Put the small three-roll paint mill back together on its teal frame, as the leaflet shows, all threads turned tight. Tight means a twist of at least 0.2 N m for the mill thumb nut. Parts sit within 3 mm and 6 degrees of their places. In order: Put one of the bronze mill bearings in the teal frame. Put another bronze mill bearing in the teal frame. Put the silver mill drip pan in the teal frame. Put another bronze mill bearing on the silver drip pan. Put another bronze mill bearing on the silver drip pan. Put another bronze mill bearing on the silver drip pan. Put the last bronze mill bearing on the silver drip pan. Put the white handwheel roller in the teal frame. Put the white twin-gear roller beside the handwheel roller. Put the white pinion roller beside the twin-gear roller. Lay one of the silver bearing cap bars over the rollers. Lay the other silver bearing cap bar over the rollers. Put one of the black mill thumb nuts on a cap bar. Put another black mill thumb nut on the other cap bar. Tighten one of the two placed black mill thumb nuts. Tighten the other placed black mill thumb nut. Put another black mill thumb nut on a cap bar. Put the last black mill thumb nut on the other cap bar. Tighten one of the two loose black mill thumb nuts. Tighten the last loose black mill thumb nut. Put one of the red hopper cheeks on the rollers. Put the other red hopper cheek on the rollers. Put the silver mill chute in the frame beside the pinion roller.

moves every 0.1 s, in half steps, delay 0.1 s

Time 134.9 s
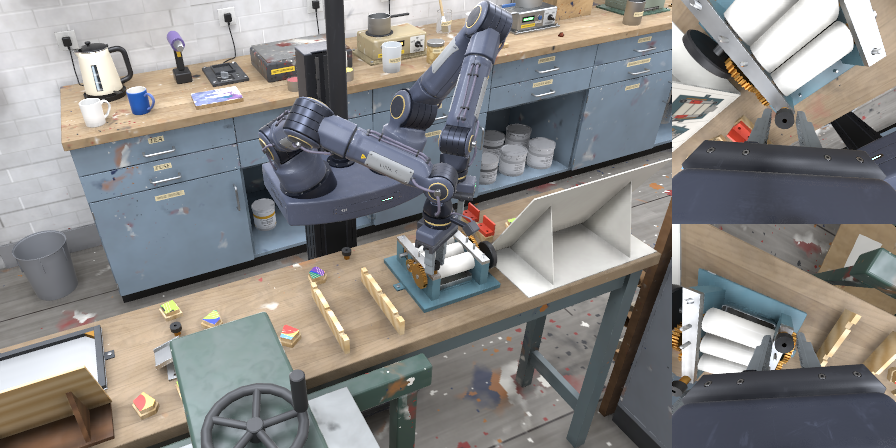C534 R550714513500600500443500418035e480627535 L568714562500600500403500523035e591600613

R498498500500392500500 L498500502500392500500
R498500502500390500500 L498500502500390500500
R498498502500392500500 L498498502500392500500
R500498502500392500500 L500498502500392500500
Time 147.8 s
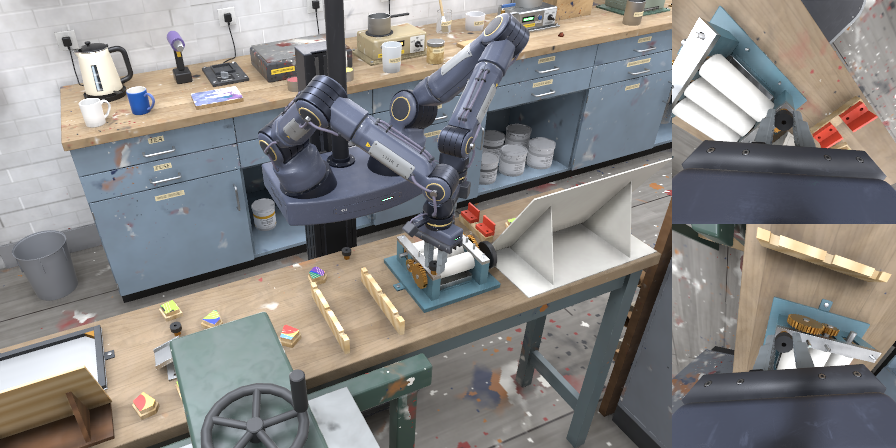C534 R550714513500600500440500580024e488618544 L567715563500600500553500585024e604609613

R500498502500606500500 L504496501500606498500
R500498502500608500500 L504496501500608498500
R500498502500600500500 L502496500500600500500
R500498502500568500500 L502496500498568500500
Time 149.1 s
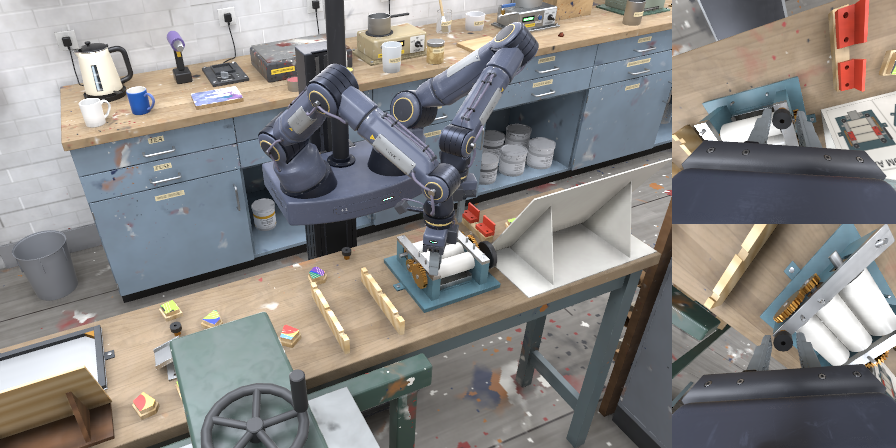C534 R551714513500600500532500595035e494615550 L568714562500600500600500504035e611615614

R498500502500476500500 L496500501500476500500
R498498502500434500500 L498500502500434500500
R498498502500404500500 L498498500500404500500e482484495
R496498501500392500500 L498498502500392500500
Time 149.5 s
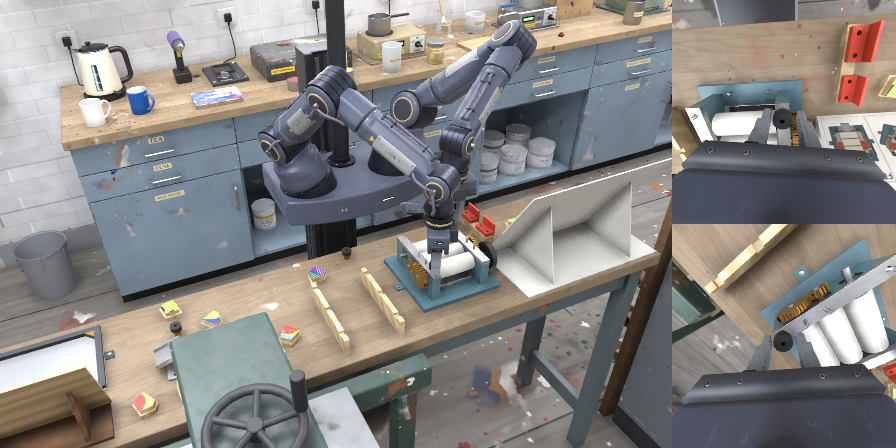C534 R550714513500600500502500600035e493615549 L568714562500600500594500534035e609614614

R498500502500392500500 L498498502500392500500
R498498502500392500500 L498498502500392500500
R498498502500390500500 L498498502500390500500
R498498502500392500500e479520475 L498498502500392500500
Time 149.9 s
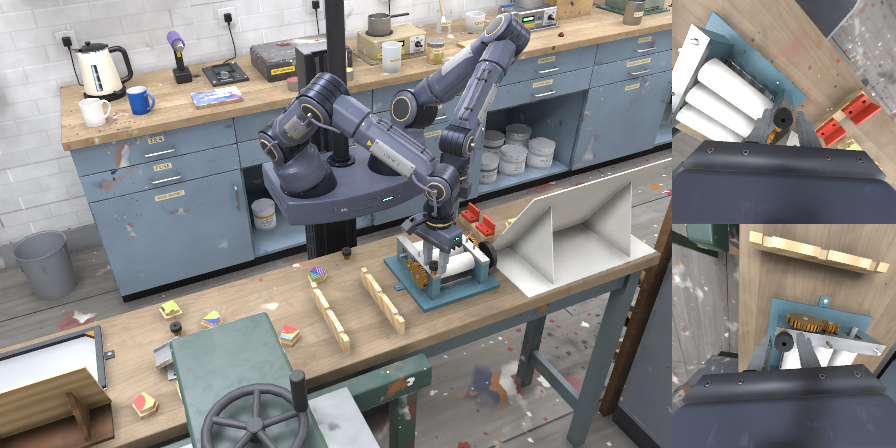C534 R550714513500600500431500573035e489618545 L568714562500600500543500590035e604609614

R498500502500390500500 L498498502500390500500
R498500500500392500500 L498498502500392500500
R500498502500392500500 L500498502500392500500e480488495
R500498502500390500500 L498500502502390500500
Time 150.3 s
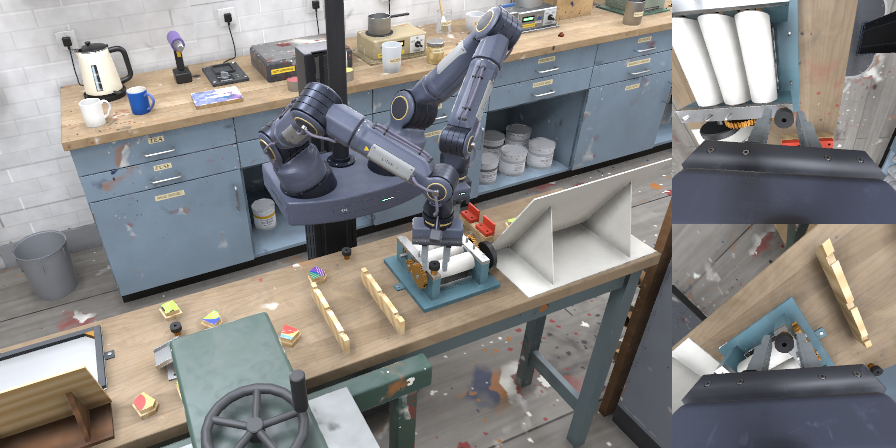C534 R550714513500600500400500503035e485621540 L568714562500600500467500594035e599605613

R498498502500390500500 L500498502500390500500
R498500502500392500500 L498498502500392500500
R498498502500392500500e485524480 L498498502500392500500
R498500502500390500500 L498500502500390500500
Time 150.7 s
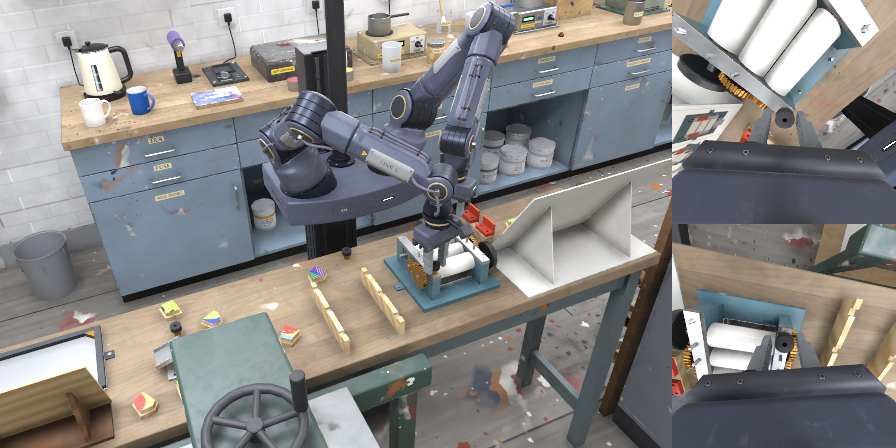C534 R550714513500600499428500431035e482624537 L568714563500600500410500543035e594602613

R498500500500392500500 L498498500500392500500
R500498502500392500500 L500498502500392500500
R500498502500390500500 L500498502500390500500
R500498502500394500500e490526484 L498498502500392500500e480492495
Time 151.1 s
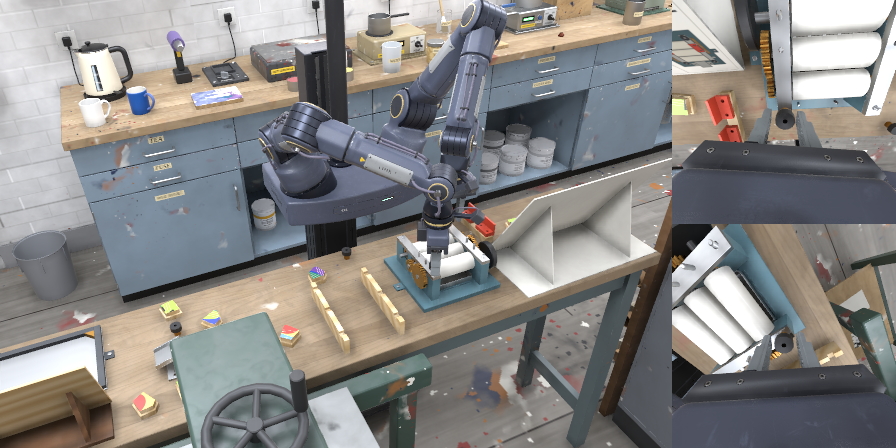C534 R550714513500600500498500400035e479628534 L568714562500600500406500466035e588599612

R498498502500392500500 L498498502500392500500
R498498502500390500500 L498500502500390500500
R500500502500390500500 L498500502500392500500
R500500502500390500500e494526487 L500498502500390500500
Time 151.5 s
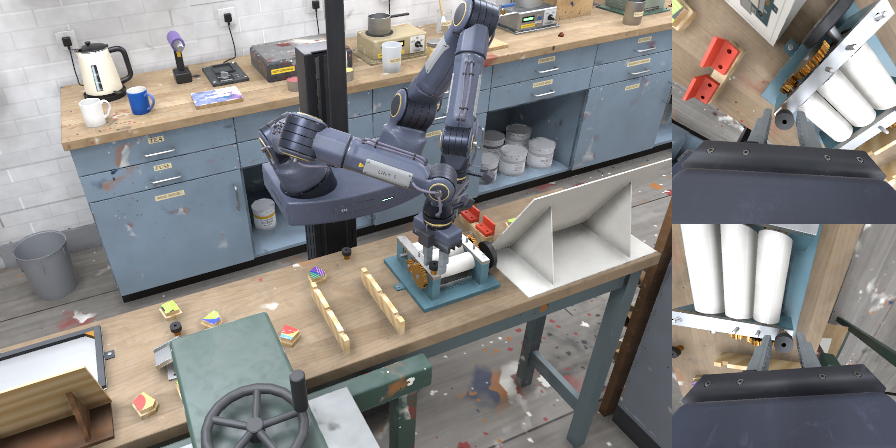C534 R550714513500600500569500427035e477633531 L568714562500600500458500409035e583597612

R498498502500416500500 L500498502500416500500
R498500502498456500500 L500500502500456500500
hold
hold
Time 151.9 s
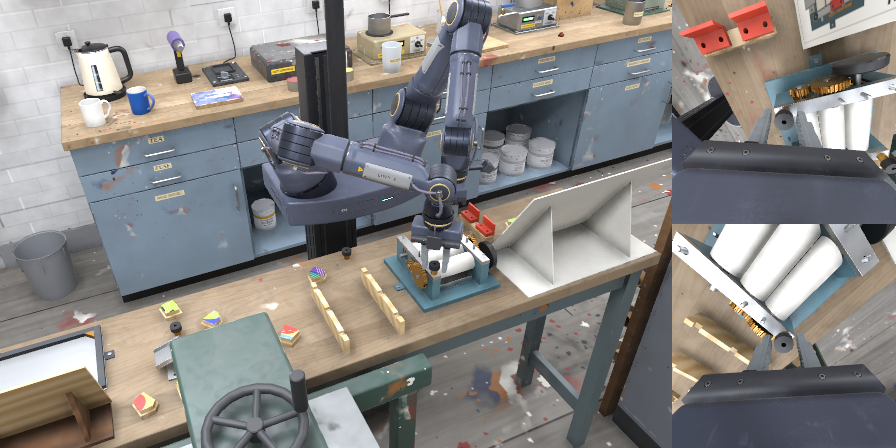C534 R550714513500600500595500468035e476636529 L568714562499600500505500400035e579595611

hold
R500498502500500500465 L498498502500500498465
hold
hold
hold
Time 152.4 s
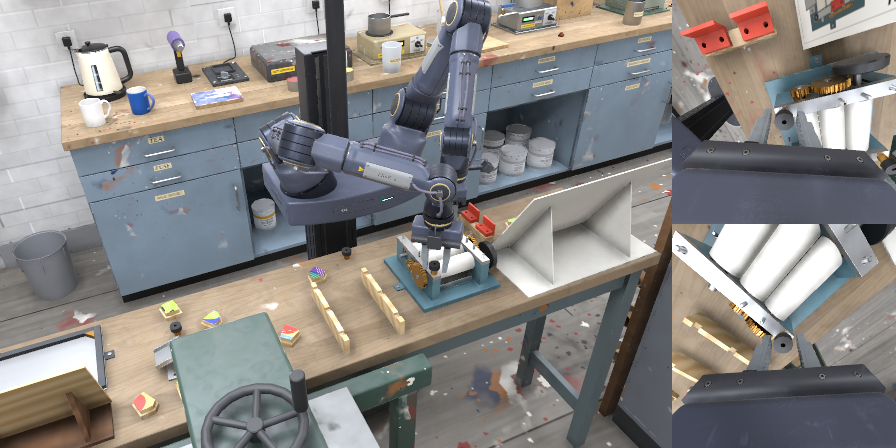C534 R550714513500600500595500468033e476636529 L568714562500600500505500400035e579595611

R500498502500500498500
hold
hold
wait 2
R500498502500546500500 L500500502500546500500
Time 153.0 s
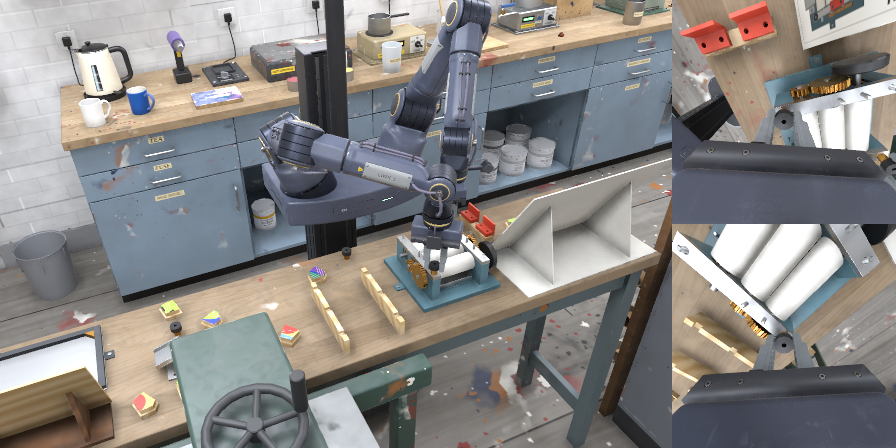C534 R550714513500600500595500468024e476636529 L568714562500600500505500400024e578595611

R500498500500592500500 L500500502500592500500
R500498502500612500500e507484509 L500500502500612502500
R500498502500612500500 L500500502500612502500
R500498502500612500500 L499500504500612500500
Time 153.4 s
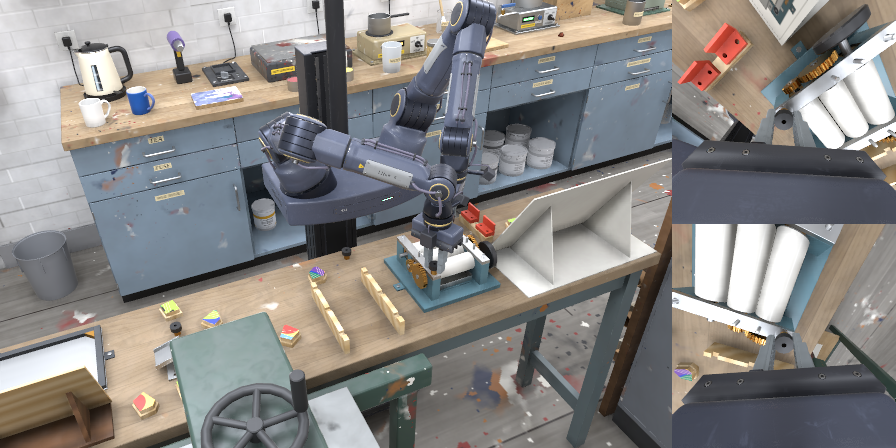C534 R550714513500600500566500425024e477633531 L568714562500600500454500411024e582596611

R500498502500616500500 L499500504500614500500
R500498502500616500500e510484512 L499500504500616500500e536518503
R500498502500612500500 L499500504500612500500
R500498502500612500500 L501500504500612500500
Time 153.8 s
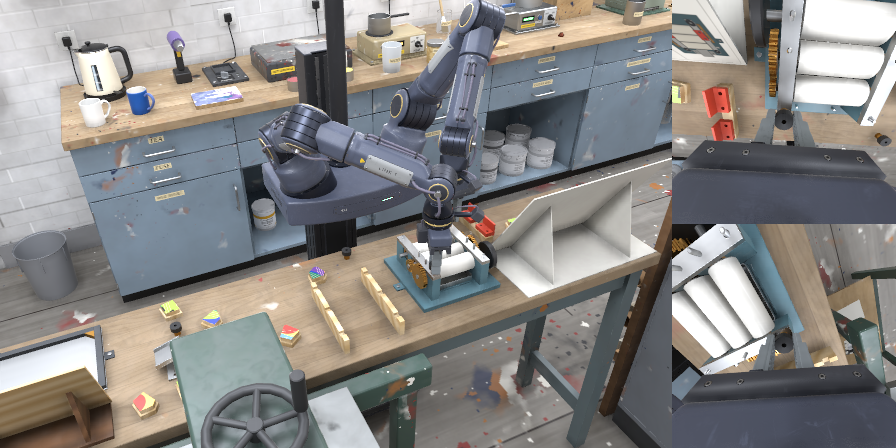C534 R550714513500600500491500400024e479629533 L567714562500600500404500473024e588599612

R500498502500614500500 L501500504500614500500
R500498502500614500500e514486514 L501498504500616500500
R500498502500614500500 L501498504500614500500
R500498502500616500500 L501498504500614500500
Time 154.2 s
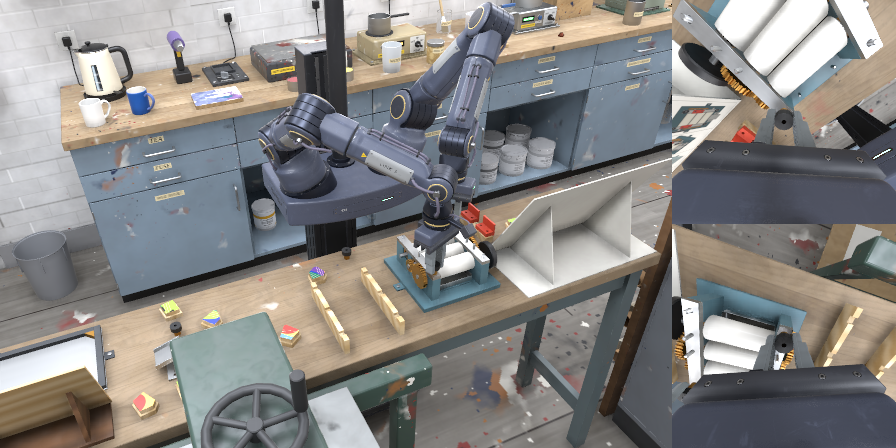C534 R550714513500600500422500438024e482625537 L567714562500600500414500551024e594602613

R500498502500614500500 L503498505500612500500
R500498502500612502500e518486517 L504498503500614500500
R500498502500614502500 L504498503500614500500
R500498502500614500500 L504498503500612500500e532526501
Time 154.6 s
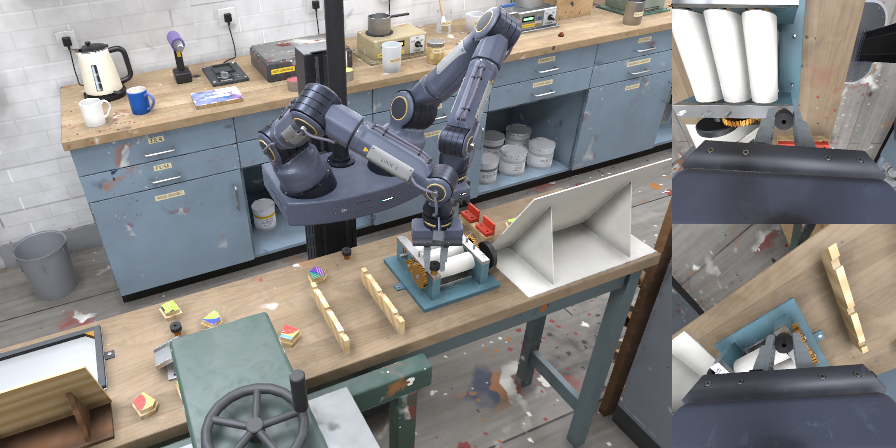C534 R550714513500600500401500515024e485621541 L567715562500600500479500598024e599605613

R500498502500608500500 L504498503500608498500
R500498502500568500500 L504498503500568498500
hold
R502498502500508500500
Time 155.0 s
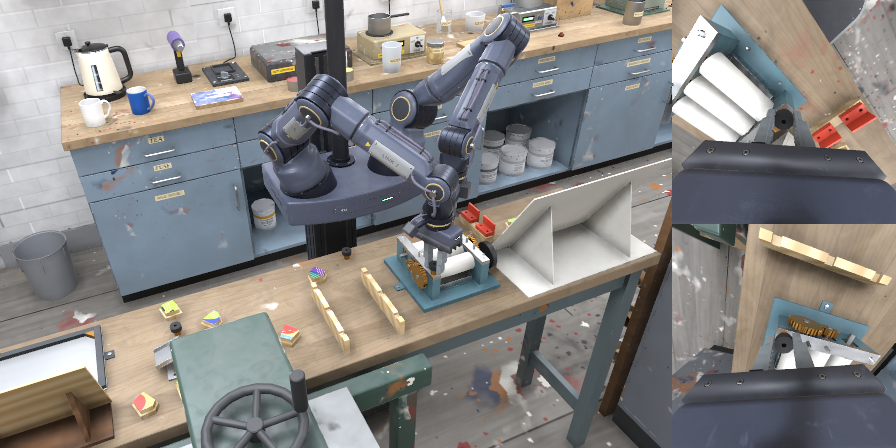C534 R550714513500600500433500574024e488618544 L567715562500600500545500589024e604609613

L502498502500504500500
hold
hold
R502498502500526500500
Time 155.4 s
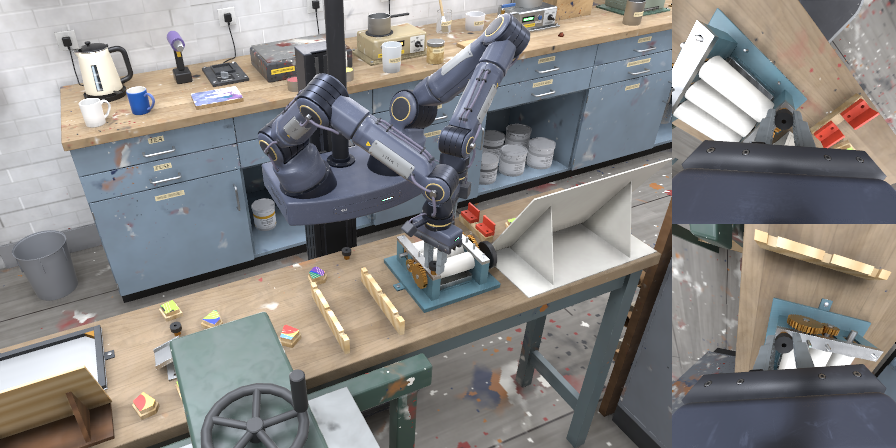C534 R550714513500600500434500575024e489618544 L567715562500600500547500588024e604609614

R502498502500546500500
R502498502500536500500
R500498502500516500500
hold
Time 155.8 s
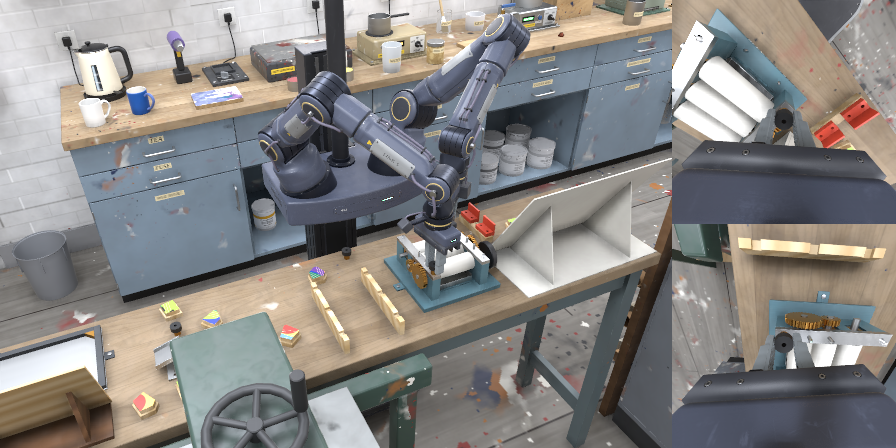C534 R550714513500600500450500587025e490617546 L567715562500600500547500588024e605609613

hold
R500498502500504500510 L502498502500500498511
Re497506493
hold
hold
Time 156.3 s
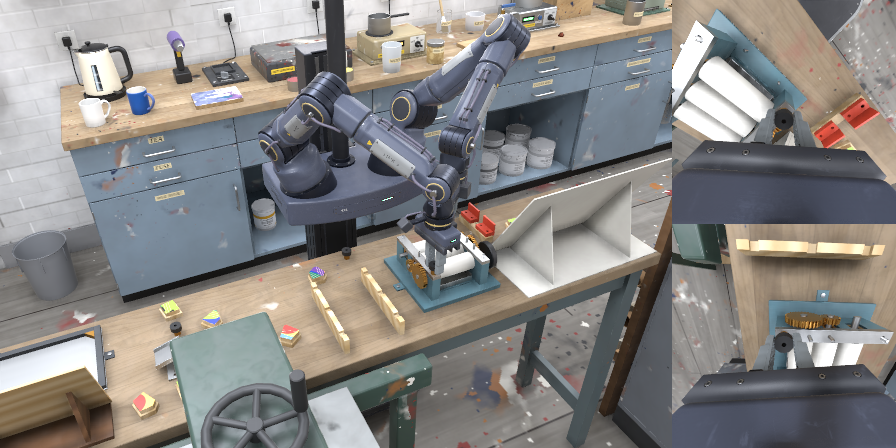C534 R550714513500600500452500587027e490617545 L567715562500600500548500588032e605609613

hold
hold
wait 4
L496498499
R496500501
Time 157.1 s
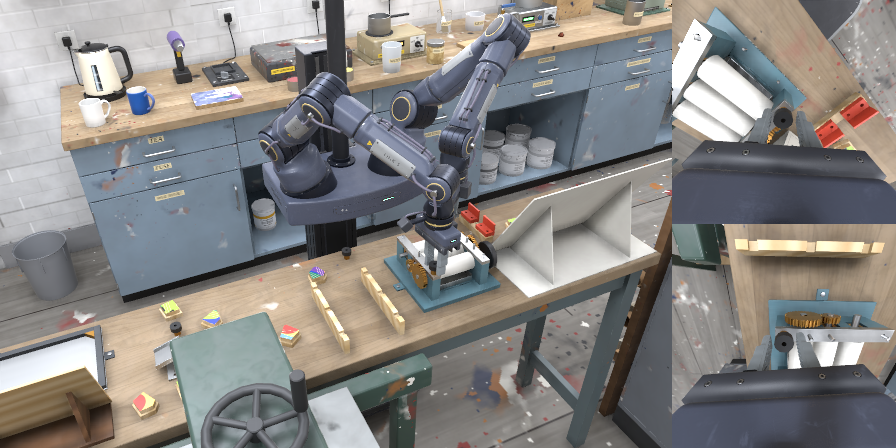C534 R550714513500600500453500588035e489618545 L568714562500600500548500588035e604609613

hold
hold
hold
R490476501500500500503 L492478503500500500503
